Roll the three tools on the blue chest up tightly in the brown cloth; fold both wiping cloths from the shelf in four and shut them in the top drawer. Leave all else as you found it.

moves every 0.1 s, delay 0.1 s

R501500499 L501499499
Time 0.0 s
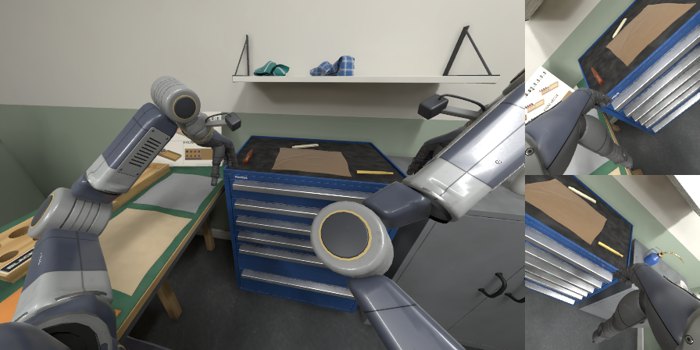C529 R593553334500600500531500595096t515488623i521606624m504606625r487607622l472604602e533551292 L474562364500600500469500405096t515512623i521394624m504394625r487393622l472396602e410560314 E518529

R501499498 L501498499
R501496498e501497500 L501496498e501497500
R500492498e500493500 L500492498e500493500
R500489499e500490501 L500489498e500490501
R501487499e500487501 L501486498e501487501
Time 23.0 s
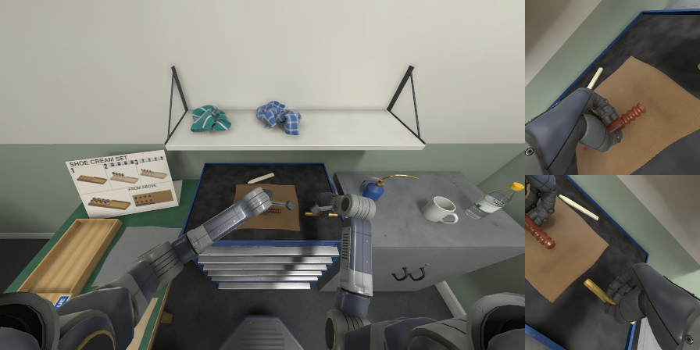C546 R560655346500600500489500599009t515533624i521558625m503556625r487553622l472554609e550636252 L506663354499600500487500401017t514472625i520440625m504440625r487443622l472443609e437621286 E500546

hold
L499500499
Lt500483494i500509497
hold
hold
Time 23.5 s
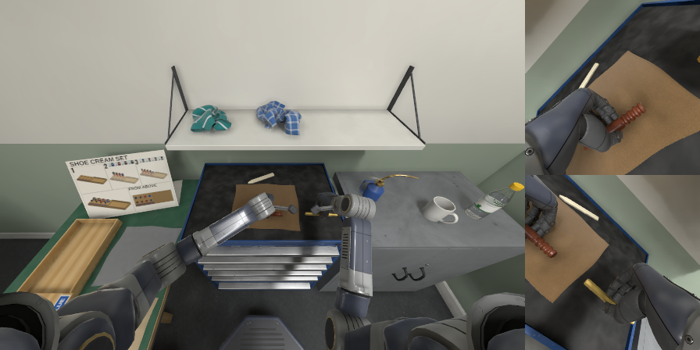C546 R560655346500600500489500599009t515533624i521558625m503556625r487553622l472554609e550636252 L507666354500600500488500401017t514472624i521439625m504440625r487443622l472443609e437622285 E500546

hold
hold
R498499499 L498499499
hold
Rt497517494
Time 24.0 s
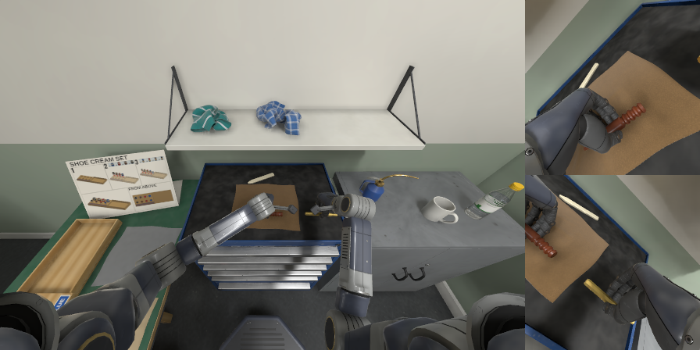C546 R559655346500600500489500599009t515533624i521558625m503556625r487553622l472554609e550636252 L507666354500600500488500401017t514472624i521439625m504440625r487443622l472443609e437622285 E500546

hold
hold
Lt500491498i500505498m500502499r500501500
Lt500500501i500501500m500501500r500501500
Lt500502500i500499500m500499500r500499500l500498500
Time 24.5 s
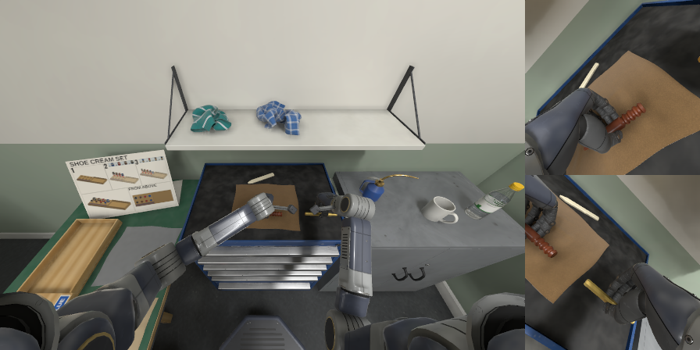C546 R559655346500600500489500599009t515533624i521558625m503556625r487553622l472554609e550636252 L507666354500600500488500401018t515472624i521439625m504440625r487442622l472443609e437622285 E500546

Lt500502500i500497500m500497500r500497500l500497500
Lt500503499i500496500m500495500r500495500l500495500
Lt500507500i500490500m500490500r500488500l500492500
Lt500507500i500489500m500489500r501490499l500486500
Lt500504500r501490499l500489500
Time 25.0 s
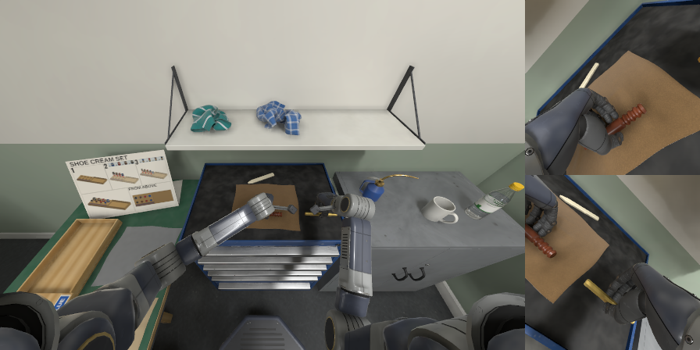C546 R559655346500600500489500599009t515533624i521558625m503556625r487553622l472554609e550636252 L507666354500600500488500401031t514478624i521432626m504432625r487434622l472435609e437622285 E500546

Lr500493500l501490500
hold
Lr500498500
Lt501500500
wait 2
L500491498
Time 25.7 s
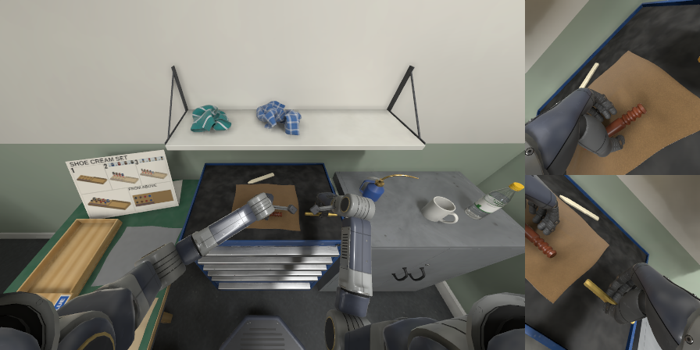C546 R559655346500600500489500599009t515533624i521558625m503556625r487553622l472554609e550636252 L507666354500600500488500401040t515481624i521426625m504426625r488425621l473423610e437622285 E500546

L500482498
L499479499
L499481499500499500500
L500489499
hold
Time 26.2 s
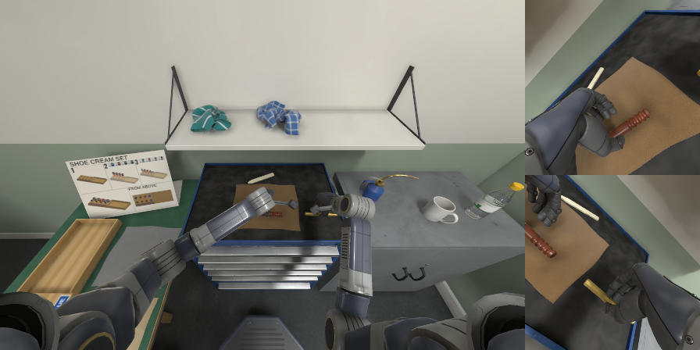C546 R559655346500600500489500599009t515533624i521558625m503556625r487553622l472554609e550636252 L507658354500600500489500401040t515481624i521426625m504426625r488425621l473423610e437620287 E500546

L499499499
hold
R499498498
hold
R499498499e499504504 L500499499e499502503
Re498509507 Le499506505
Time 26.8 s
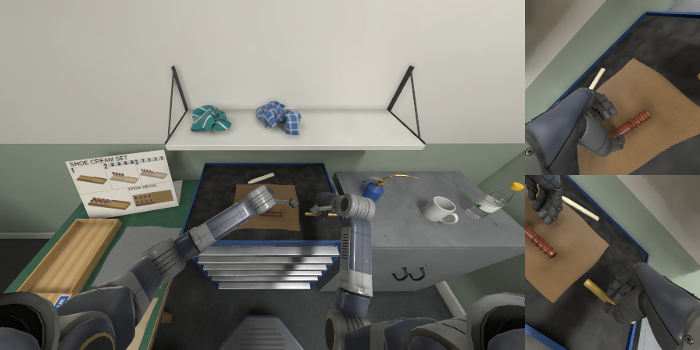C546 R559654346500600500489500599009t515533624i521558625m503556625r487553622l472554609e550636252 L507657354500600500489500401040t515481624i521426625m504426625r488425621l473423610e437620288 E500546

Re498512509 Le499509506
Re499513510 L500498499e500510506
Re499515512 Le500512506
Rt498516495m501492496e498516513 Le500513507
Re498516514 Le500513508
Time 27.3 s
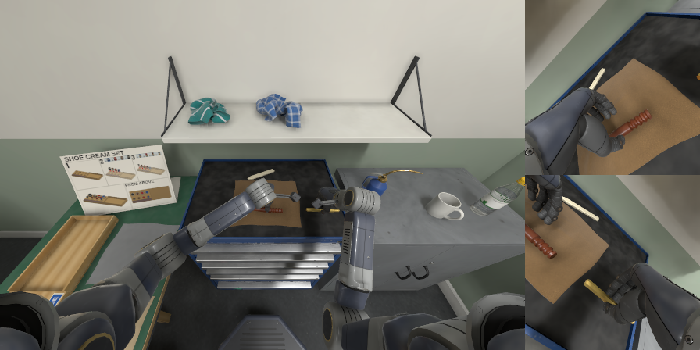C546 R559645346500600500489500599009t515533624i521558625m503556625r487553622l472554609e549635257 L507648354500600500489500401040t515481624i521426625m504426625r488425621l473423610e437617291 E500546

Re498516515 Le500512508
Re498515515 Le501512508
Re498513514 Le501511507
R500499499e499511512 Le501509506
Re499509510 L499500499e500507505
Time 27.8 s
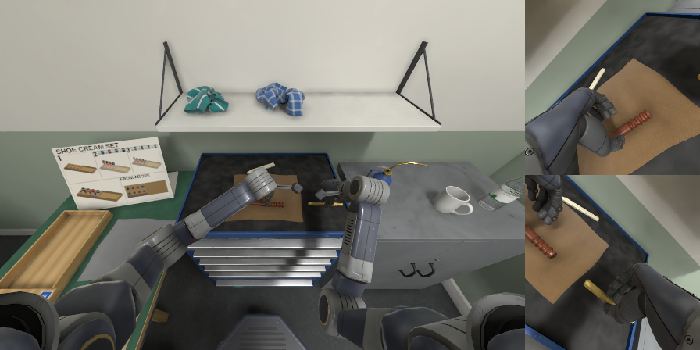C546 R559635346500600500489500599009t515533625i521557625m504556625r487553622l472554609e549633264 L507638354500600500489500401040t515481624i521426625m504426625r488425621l473423610e437614295 E500546

Re499507508 Le500506504
R499499499
hold
hold
hold
L497500515501495499500
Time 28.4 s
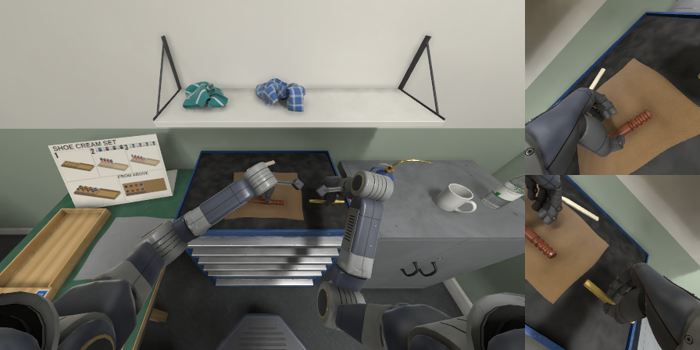C546 R559633346500600500489500599009t515533625i521557625m504556625r487553622l472554609e548633266 L507635354500600500489500401040t515481624i521426625m504426625r488425621l473423610e437613296 E500546

L495500532502489498500
L494500539502487497500
L493501538502486498500
L492500537502486498500
L493500537502487498500e512484514
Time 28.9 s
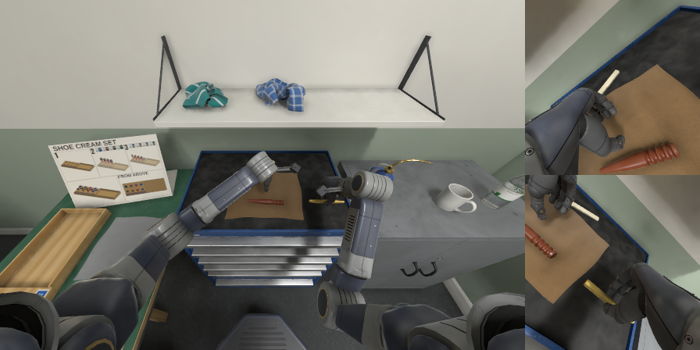C546 R559633346500600500489500599009t515533625i521557625m504556625r487553622l472554609e548633266 L504636372503600502510502401040t515481624i521426625m504426625r488425621l473423610e444607301 E500546

L493501537502489498500e513483514
L492501537502490498500e515483512
L492502537502491498500e517481511
L492504536502491499500
L492505536503492499500
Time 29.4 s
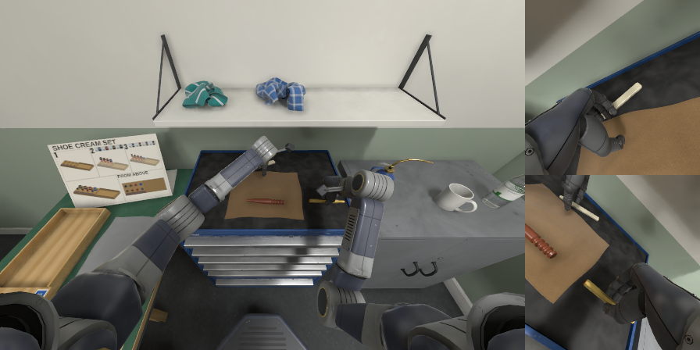C546 R559632346500600500489500599009t515533625i521557625m504556625r487553622l472554609e548633266 L500637394505600505530503405040t515481624i521426625m504426625r488425621l473423610e453596308 E500546

L492505534503492499500
L494503520
L498500505
hold
hold
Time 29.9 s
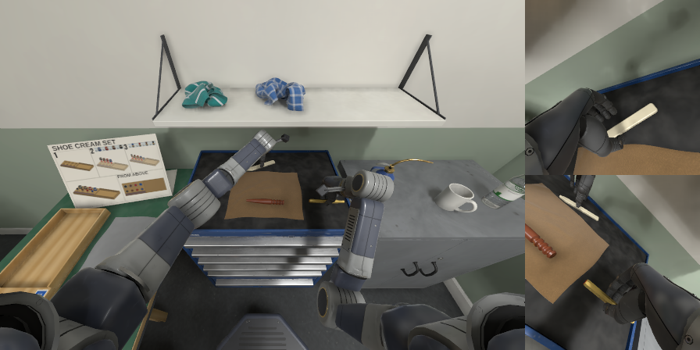C546 R559633346500600500489500599009t515533625i521557625m504556625r487553622l472554609e548633266 L497639406506600508539505408040t515481624i521426625m504426625r488425621l473423610e460589310 E500546

hold
hold
L499503500
L499506501
L499507501
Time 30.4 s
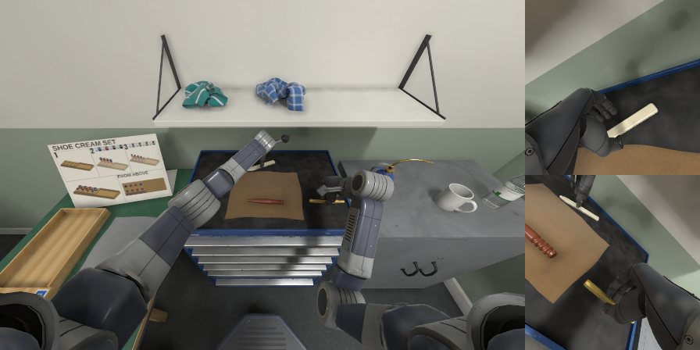C546 R559633346500600500489500599009t515533625i521557625m504556625r487553622l472554609e548633266 L497640406505600508538506408040t515481624i521426625m504426625r488425621l473423610e462589310 E500546

L499508500
L499509499
L499508498
L499504498
hold
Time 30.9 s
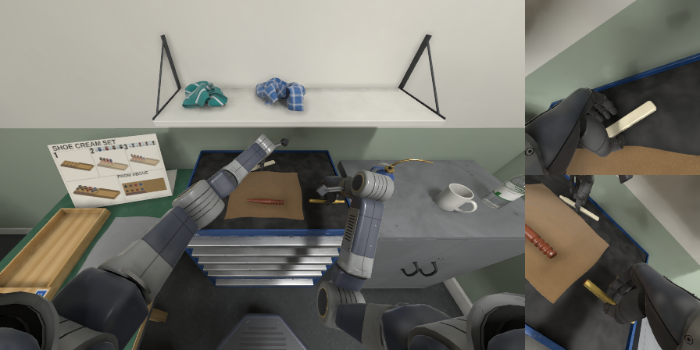C546 R559633346500600500489500599009t515533625i521557625m504556625r487553622l472554609e548633266 L497644407506599508538506408040t515481624i521426625m504426625r488425621l473423610e464589310 E500546

hold
Lt500497501i500505500m500504500r500504500l500502500
Lt500496500m500505500l500503500
L499501498500499500500i500505500r500504500
Lt500495500i500505500m500505500r500504500l500503500
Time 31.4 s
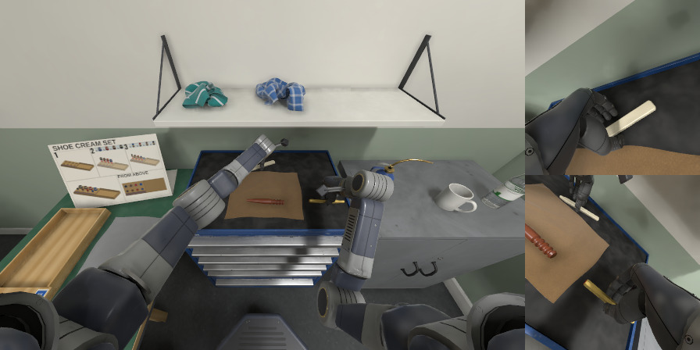C546 R559633346500600500489500599009t515533625i521557625m504556625r487553622l472554609e548633266 L497644407506600508539505408034t515479624i521430625m504430625r488429621l473426610e464588310 E500546

Li500505500m500505500r500504500l500504500
Lt500496500i500506500m500505500r500504500
Lt500494500i500506500m500505500r500504500l500504500
Lt500494500i500506500m500505500r500504500l500505500
Lt500494500i500506500m500505500r500504500l500505500
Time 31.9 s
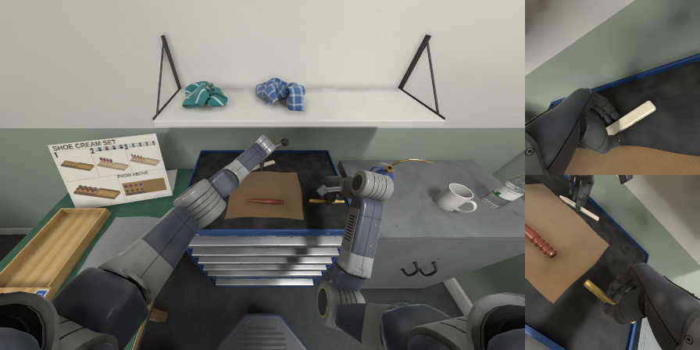C546 R559633346500600500489500599009t515533625i521557625m504556625r487553622l472554609e548633266 L498644407506599508539505408021t515475625i521439626m504438625r488435621l473431610e464588310 E500546

Lt500494500i500506500m500505500r500504500l500506500
Lt500498499i500501499m500505500r500504500l500506500
Lt500494499i500504499m500500499r500508500l500509500
Lt501488497i500506498m500501499r500508500l500508500
Lt501482495i499509497m500502498
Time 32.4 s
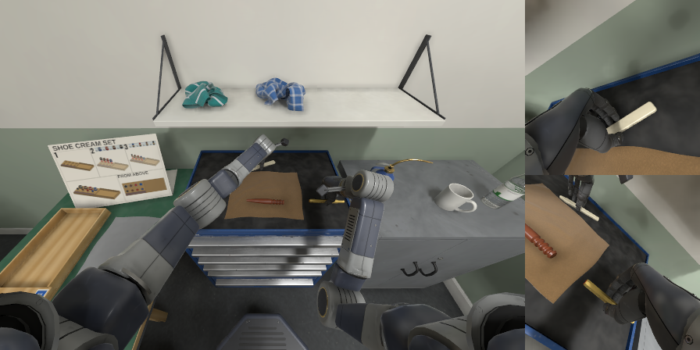C546 R559633346500600500489500599009t515533625i521557625m504556625r487553622l472554609e548633266 L497644407506599508539505408019t515475625i521441626m504441625r487443622l472442610e464588310 E500546

Lt502481495m500503499r500502499
Lt501482495i499509497r501503499
Rt499517495 Lt501483496
hold
hold
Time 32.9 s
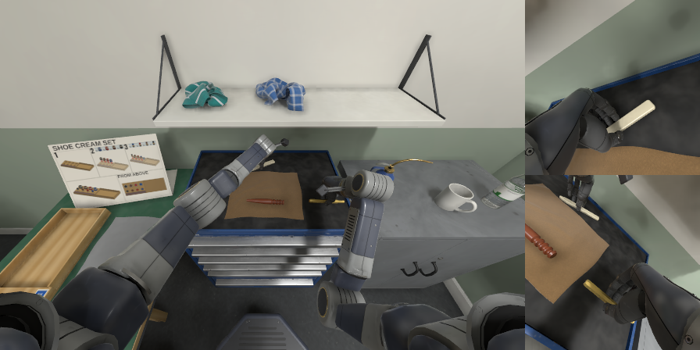C546 R559633346500600500489500599009t515533625i521557625m504556625r487553622l472554609e548633266 L497644407505599509539506408017t515473625i521441626m504441625r488443622l472445610e464588310 E500546

L498497498
L498493498
L499491498
L499491497t499488496i500510497m500505498r500503499l500502500
L499489498
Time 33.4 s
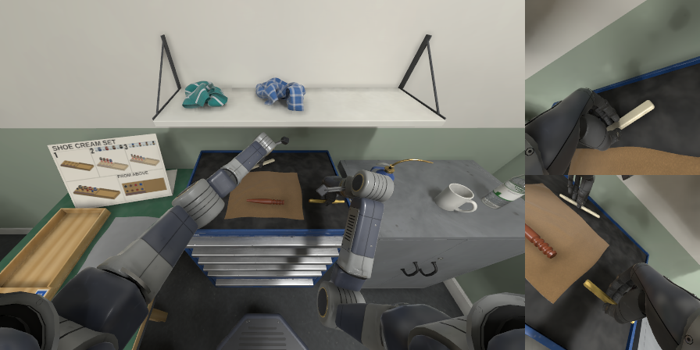C546 R559633346500600500489500599009t515533625i521557625m504556625r487553622l472554609e548633266 L497641407505600508539505408011t514468624i521442626m504440626r488446621l472445610e463588310 E500546

L499490497500501500500t502489497m500508497
L501491488500507500500
L502493477500513500500
L500494472500516499500
L500495470500516499500e469521490
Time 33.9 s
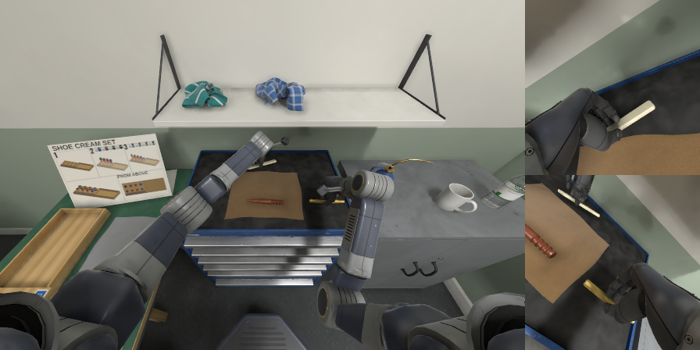C546 R559633346500600500489500599009t515533625i521557625m504556625r487553622l472554609e548633266 L498637399507599507524506403011t514469624i521444626m504441626r488447621l472447610e451597308 E500546

L501497469500516500500e473518489
L503498469499516500500e477517488
L503499468499516500500
L503499467500515500500
L502501465500509500500
